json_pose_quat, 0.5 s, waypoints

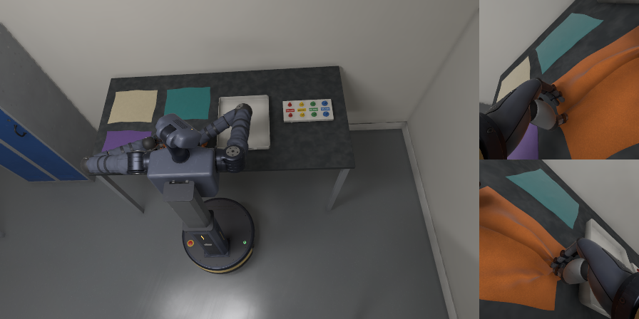R 375 25 35, 0 0 -100, 100 -3 0, 0, tips 15 42 123, 24 49 125, 5 53 124, -10 43 56, -22 42 51. L 379 251 34, 0 0 -100, -100 3 0, 23, tips 15 -28 124, 24 -66 126, 6 -66 126, -10 -40 65, -21 -39 59. Base. Camera -626 -380 1734, 46 9 -88, 1 -100 -9
{"right": {"position": [0.375, 0.025, 0.035], "rotation": [0.000, -0.717, -0.698, 0.000], "gripper": 0.000, "thumb": [0.015, 0.042, 0.123], "index": [0.024, 0.049, 0.125], "middle": [0.005, 0.053, 0.124], "ring": [-0.010, 0.043, 0.056], "little": [-0.022, 0.042, 0.051]}, "left": {"position": [0.379, 0.251, 0.034], "rotation": [0.000, -0.698, 0.716, 0.001], "gripper": 0.023, "thumb": [0.015, -0.028, 0.124], "index": [0.024, -0.066, 0.126], "middle": [0.006, -0.066, 0.126], "ring": [-0.010, -0.040, 0.065], "little": [-0.021, -0.039, 0.059]}, "base": [0.000, 0.000, 0.000]}

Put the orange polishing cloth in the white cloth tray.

{"right": {"position": [0.374, 0.024, 0.017], "thumb": [0.018, 0.064, 0.113], "index": [0.020, 0.038, 0.120], "middle": [0.005, 0.045, 0.119], "ring": [-0.010, 0.042, 0.057], "little": [-0.021, 0.042, 0.051]}, "left": {"position": [0.378, 0.251, 0.015], "gripper": 0.026, "thumb": [0.015, -0.027, 0.125], "index": [0.024, -0.067, 0.126], "middle": [0.006, -0.067, 0.126], "ring": [-0.010, -0.040, 0.066]}}
